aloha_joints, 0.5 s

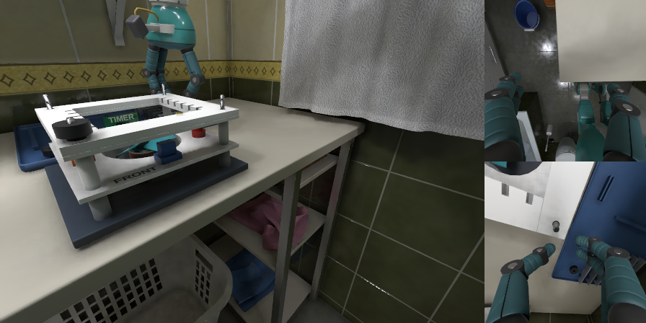R joints 112 72 -80 95 92 -79 22, 584 -246 822, 12 0 -99, 88 46 11, 30, tips 0 -24 145, 12 23 146, -12 23 147. L joints 75 82 -18 131 -76 111 -21, 382 269 904, 0 0 -100, 0 -100 0, 126, tips 0 75 145, 12 -74 147, -12 -74 147. Torso joints 346. Base. Head -40 26. Camera 161 -59 898, 69 -58 -44, -64 -76 0
[1.317, 1.433, -0.315, 2.285, -1.324, 1.929, -0.368, 1.00, 0.000, 0.075, 0.145, 0.012, -0.074, 0.147, -0.012, -0.074, 0.147, 1.962, 1.265, -1.395, 1.665, 1.601, -1.386, 0.378, 0.24, 0.000, -0.024, 0.145, 0.012, 0.023, 0.146, -0.012, 0.023, 0.147, 0.346, 0.000, 0.000, 0.000, -0.700, 0.451]

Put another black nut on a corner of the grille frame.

[1.320, 1.434, -0.314, 2.285, -1.320, 1.931, -0.366, 1.00, 0.000, 0.075, 0.145, 0.012, -0.074, 0.147, -0.012, -0.074, 0.147, 1.949, 1.091, -1.415, 1.317, 1.662, -1.437, -0.120, 0.24, 0.000, -0.023, 0.146, 0.012, 0.023, 0.146, -0.012, 0.024, 0.147, 0.344, 0.000, 0.000, 0.000, -0.700, 0.451]
